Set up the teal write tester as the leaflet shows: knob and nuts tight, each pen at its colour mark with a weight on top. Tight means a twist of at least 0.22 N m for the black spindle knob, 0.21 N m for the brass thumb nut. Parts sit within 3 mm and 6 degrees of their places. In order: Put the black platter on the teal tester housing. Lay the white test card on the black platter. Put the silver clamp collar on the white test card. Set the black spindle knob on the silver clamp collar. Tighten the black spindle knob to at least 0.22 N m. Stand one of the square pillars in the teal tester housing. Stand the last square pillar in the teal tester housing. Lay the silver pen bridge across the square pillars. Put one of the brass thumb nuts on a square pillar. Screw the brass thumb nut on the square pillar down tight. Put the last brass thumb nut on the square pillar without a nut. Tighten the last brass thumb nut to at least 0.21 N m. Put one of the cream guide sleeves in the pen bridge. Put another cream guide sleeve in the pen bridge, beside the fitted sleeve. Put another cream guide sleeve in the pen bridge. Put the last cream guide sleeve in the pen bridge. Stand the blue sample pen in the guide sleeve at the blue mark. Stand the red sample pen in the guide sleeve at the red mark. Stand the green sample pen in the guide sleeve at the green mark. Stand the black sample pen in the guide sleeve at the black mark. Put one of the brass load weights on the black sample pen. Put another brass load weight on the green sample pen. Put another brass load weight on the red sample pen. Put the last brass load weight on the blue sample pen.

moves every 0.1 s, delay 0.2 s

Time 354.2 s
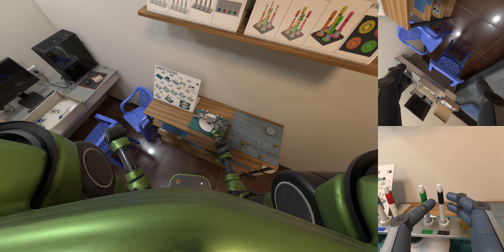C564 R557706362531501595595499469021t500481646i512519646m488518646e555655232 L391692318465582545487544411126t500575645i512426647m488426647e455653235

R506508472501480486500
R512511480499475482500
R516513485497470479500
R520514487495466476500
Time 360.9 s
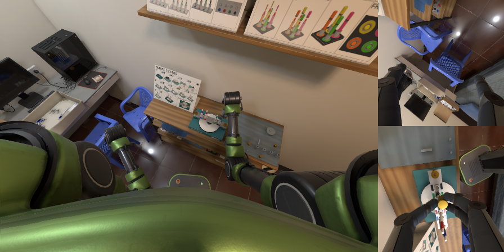C564 R557688367496600491457490410011t500486645i512513646m488515647e555650271 L391692318465582545487544411126t500575645i512426647m488426647e455653235

hold
hold
hold
R501500499
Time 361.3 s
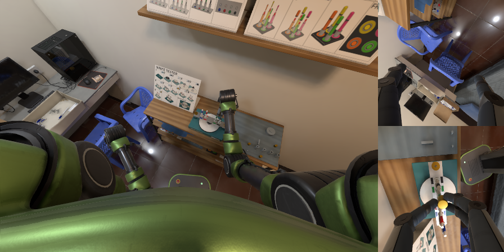C564 R555689369496600491458490410011t500486645i512513646m488515647e554650273 L391692318465582545487544411126t500575645i512426647m488426647e455653235

hold
hold
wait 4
R505501497501500501500
R510504496
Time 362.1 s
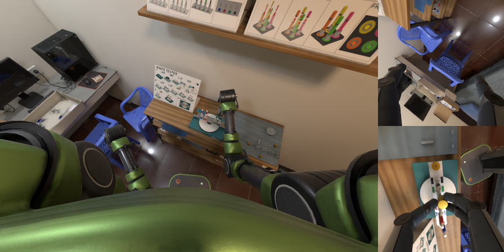C564 R555689368496600491458490410011t500486645i512513646m488515647e554650273 L391692318465582545487544411126t500575645i512426647m488426647e455653235

R513506495501500502500
R513506495
R510505496501500501500
R505504497
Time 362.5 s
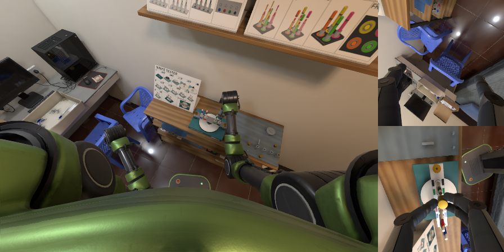C564 R558691367494600492458490410011t500486645i512513646m488515647e555651271 L391692318465582545487544411126t500575645i512426647m488426647e455653235

R502505498
R500506499
R500505499
hold
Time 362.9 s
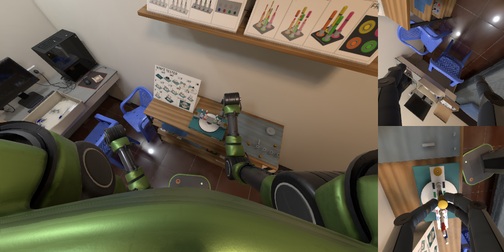C564 R560693367494600493458491410011t500486645i512513646m488515647e555651270 L391692318465582545487544411126t500575645i512426647m488426647e455653235

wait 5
R501499499
hold
hold
R501501499
R501503499t500503499i500499500m500497499
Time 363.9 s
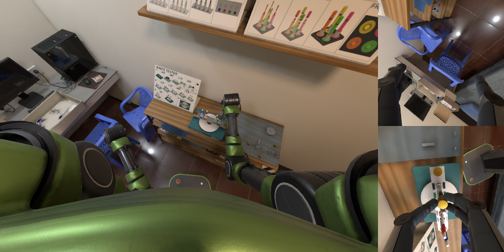C564 R560693367494600493458491410011t500486645i512513646m488515647e555651270 L391692318465582545487544411126t500575645i512426647m488426647e455653235

Rt500501500m500499500
R500501498500501500500t500499500i500501500m500501500
R500500498t500498500i500502500m500502500
Rt500496500i500504500m500504500
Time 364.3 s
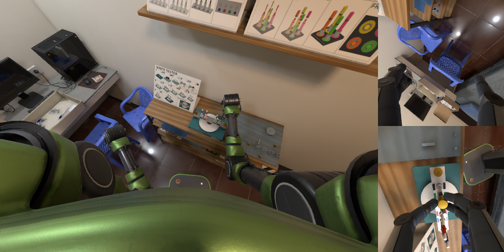C564 R560694367494600493458491410012t500486646i512514647m488516647e555651270 L391692318465582545487544411126t500575645i512426647m488426647e455653235

Rt500495500i500505500m500505500
Rt500491500i500508500m500508500
Ri500507500m500505500
hold
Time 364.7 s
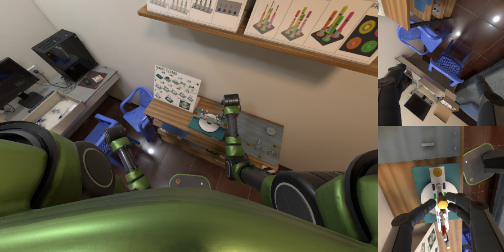C564 R560694367494600492457491410023t500480646i512519647m488521647e555651270 L391692318465582545487544411126t500575645i512426647m488426647e455653235

hold
hold
hold
hold
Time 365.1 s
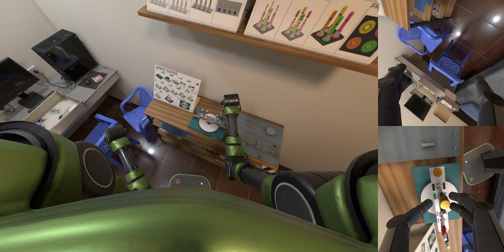C564 R560694367494600492457491410032t500475646i512523647m488524647e555651270 L391692318465582545487544411126t500575645i512426647m488426647e455653235

hold
R500497499
R501487499
R503477497500502500500t500501500i500499500m500499500
R513477490500506500500t500504499i500497499m500496499
R526486481500512500500t500501500i500499500m500499500
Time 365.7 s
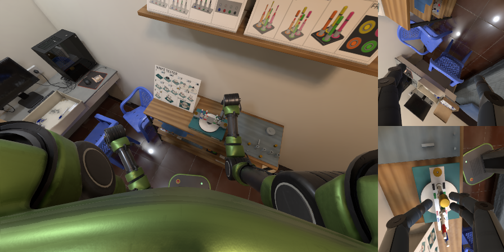C564 R560691367494600493457491410031t500475646i512523647m488524647e555651270 L391692318465582545487544411126t500575645i512426647m488426647e455653235

R541505472500519500500t500504499i500497499m500497499
R552522466500525500500t500500501i500500501m500501500
R558535463499528499500
R560542462499529498500t500499500m500501500
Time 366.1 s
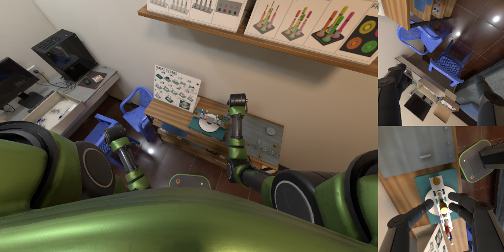C564 R572691359493600494441491420026t500478645i512521646m488521646e558652265 L391692318465582545487544411126t500575645i512426647m488426647e455653235

R560547463500529498500
R559549463500529497500
R559549464500529497500
R558550463500529497500
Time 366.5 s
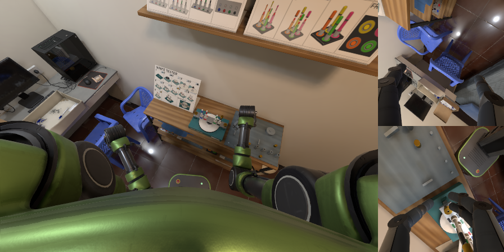C564 R591706348492600496417491444028t500477645i512522647m488522646e559654257 L391692318465582545487544411126t500575645i512426647m488426647e455653235

R559550464500529498500i500500499
R556548465500528498500
R548541470500524498500
R537531476500518498500
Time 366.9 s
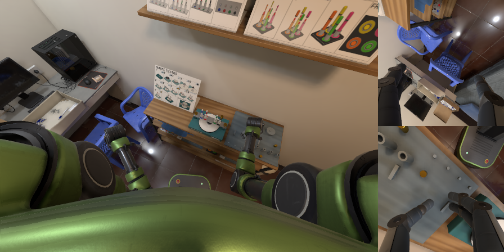C564 R611723336493600498404492475028t500477645i512522646m488522646e561654255 L391692318465582545487544411126t500575645i512426647m488426647e455653235

R522519485500511498500
hold
R503502497
hold
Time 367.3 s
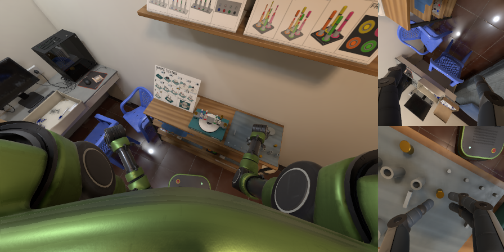C564 R620731330494600499401494491028t500477645i512522646m488522646e563654256 L390692318465582545487544411126t500575645i512426647m488426647e454653235

hold
hold
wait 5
R499509500
R499518500501501500500t500503500i500497500m500497500
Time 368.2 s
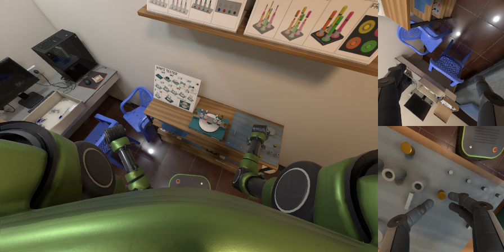C564 R621731330494600499401494491028t500477645i512522646m488522646e563654256 L390692318465582545487544411126t500575645i512426647m488426647e455653235

R499525500t500502500i500499500m500499500
R499525500t500505498i500496499m500496499
R499518499t500504500i500496500m500496500
R499509499500501499500
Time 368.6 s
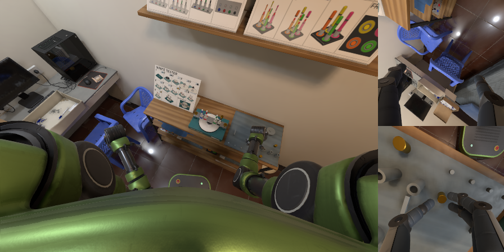C564 R620739330494600500400494492022t500481644i512519646m488520646e564653258 L390692318465582545487544411126t500575645i512426647m488426647e455653235

Ri500497501m500497501
Rt500503501i500496501m500496501
Rt500499500i500501500m500501500
Rt500505499i500496499m500496499
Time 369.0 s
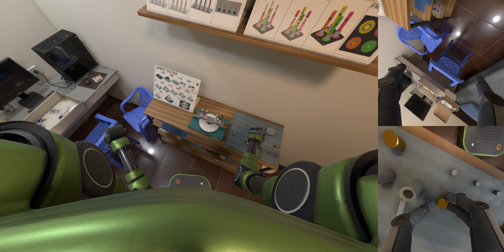C564 R620740330495600500400495493015t500484645i512516647m488516647e565653259 L390692318465582545487544411126t500575645i512426647m488426647e455653235

Rt500510496i500492497m500492497
Ri500492498
R500493499t500505499i500496499m500496499
R499481500t500505498i500495498m500495498
R492465502501498500500t500507498i500493498
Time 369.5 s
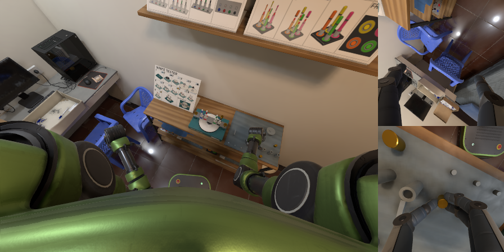C564 R620740330495600500400495493011t500486644i512514646m488514646e565653259 L390692318465582545487544411126t500575645i512426647m488426647e455653235

R479451507502496500500
R465443513502493500500m500494498
R453441518502490500500t500508497i500493497
R445442523502488500500i500492497m500493498
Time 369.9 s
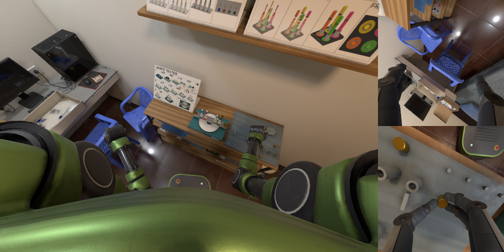C564 R615726332495600501401496489010t500486645i512514646m488514646e561654254 L390692318465582545487544411126t500575645i512426647m488426647e454653235

R441444525502487500500t500509497
R439446528502486501500t500508497i500493497m500494498
R438448529501486502500
R437451532501486502500
